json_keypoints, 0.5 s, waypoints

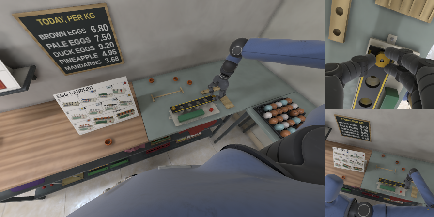R 592 -535 95, 0 0 -100, -95 -32 0, 13, tips 0 -18 175, 15 17 177, -15 19 177. Base. Head -14 56. Camera 124 -27 791, 54 -13 -83, -25 -97 -1
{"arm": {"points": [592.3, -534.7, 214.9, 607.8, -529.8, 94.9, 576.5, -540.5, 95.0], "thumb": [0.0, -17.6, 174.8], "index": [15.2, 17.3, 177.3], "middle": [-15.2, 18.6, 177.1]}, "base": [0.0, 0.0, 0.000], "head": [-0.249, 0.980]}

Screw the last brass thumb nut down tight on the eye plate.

{"arm": {"points": [591.0, -537.8, 216.2, 598.9, -544.2, 96.3, 583.3, -531.7, 96.2], "thumb": [0.0, 8.8, 161.0], "index": [15.2, -5.5, 167.4], "middle": [-15.2, -3.2, 168.2]}}
